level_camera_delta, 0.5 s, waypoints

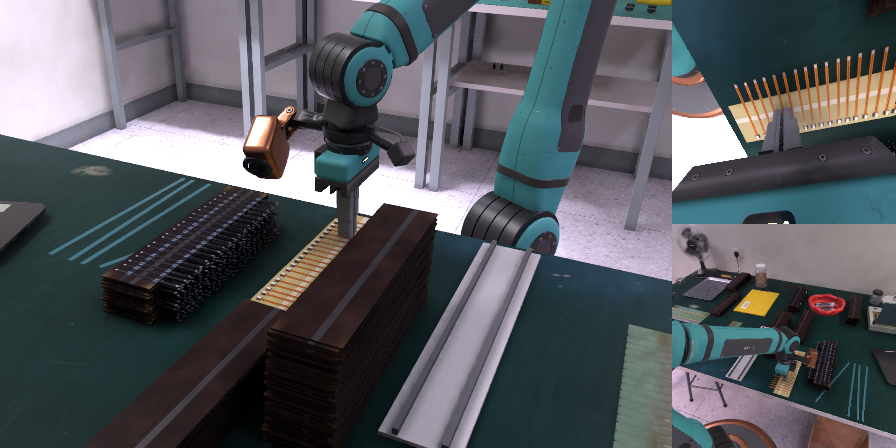R 21 448 845, 0 100 0, -43 0 -90, 2. Camera 470, 1 47 88, 100 -1 0

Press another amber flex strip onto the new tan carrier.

R508512516500500500504
